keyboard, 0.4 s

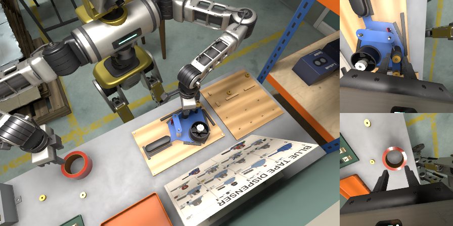R -393 655 187, 0 100 0, -36 0 93, 44. L 41 723 395, -2 100 0, -11 0 99, 33. Base. Camera 1659, -3 89 46, 100 3 0

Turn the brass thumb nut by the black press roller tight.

L> e29 x33
